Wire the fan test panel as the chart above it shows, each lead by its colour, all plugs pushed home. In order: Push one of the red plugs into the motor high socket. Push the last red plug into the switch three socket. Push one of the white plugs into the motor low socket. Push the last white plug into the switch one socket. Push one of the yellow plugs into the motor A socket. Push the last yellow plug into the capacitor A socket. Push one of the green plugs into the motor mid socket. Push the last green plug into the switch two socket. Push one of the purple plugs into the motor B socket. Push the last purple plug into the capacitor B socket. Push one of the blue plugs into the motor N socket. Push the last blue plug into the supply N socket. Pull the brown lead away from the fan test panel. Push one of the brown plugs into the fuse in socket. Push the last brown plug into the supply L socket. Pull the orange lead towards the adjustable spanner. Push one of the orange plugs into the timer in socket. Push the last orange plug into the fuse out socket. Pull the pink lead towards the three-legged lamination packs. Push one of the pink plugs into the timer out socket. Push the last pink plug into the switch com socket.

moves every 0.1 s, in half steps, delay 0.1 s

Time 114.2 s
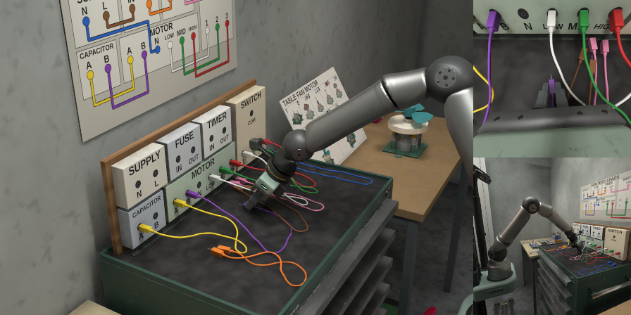C525 R504688575448582524543500590012e608594536

R537442481
R539428474500500500500e556466464
R531424466e549468458
R489448457500502500500e505480463
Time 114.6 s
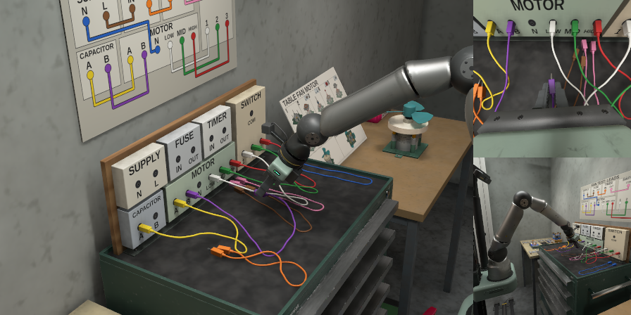C525 R512675571448582525543500590012e619587529

R440476446500506500500e458494475
R415494444500506500500
R414498446501506502500
R414500446501506502500
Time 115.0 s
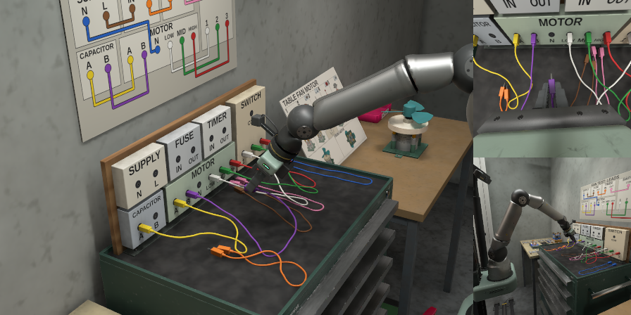C525 R502667560449582526546500589012e613585523

R414500445500506500500
R414500446500504500500
R414500446501504502500
R414498446501506502500e430534490
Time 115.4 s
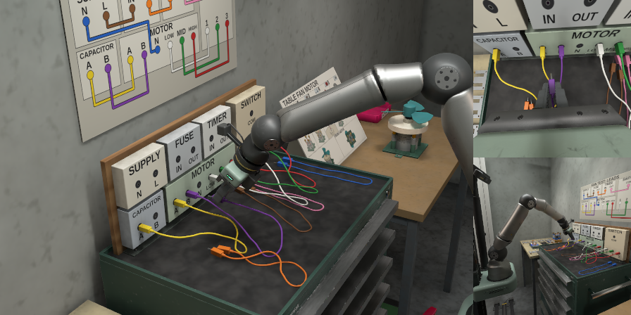C525 R483667548450582528549500587012e597589520

R415500448501506502500
R425516461
R438528475501502502500
R456530496
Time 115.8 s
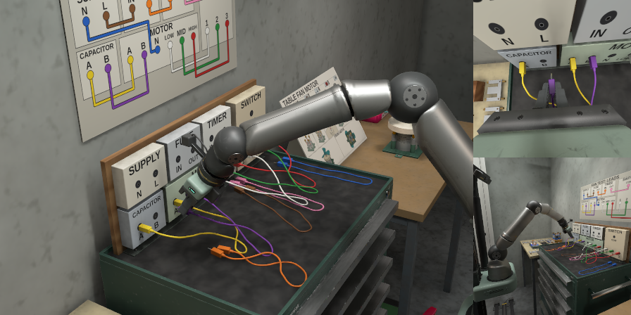C525 R465669537451581531553500585012e581598518

R475526507
R489514509
R495504502
hold
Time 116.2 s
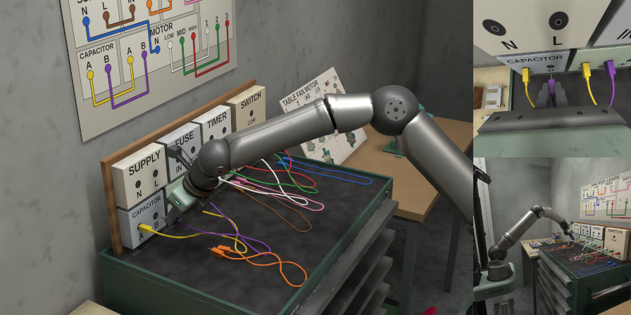C525 R458674537450581531553500585012e574603518

hold
hold
R494500505
R484500509
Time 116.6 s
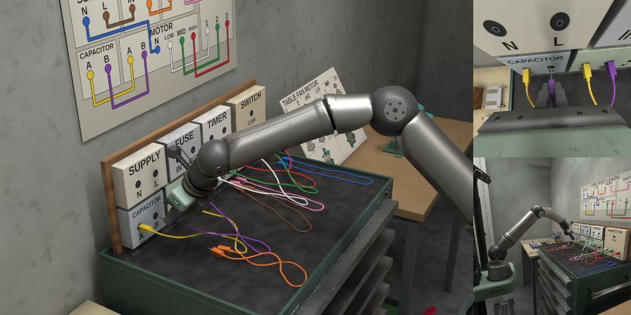C525 R457674537450581531553500585012e574603518

R481502511
R481500511
R482498513
R477500513503500501500
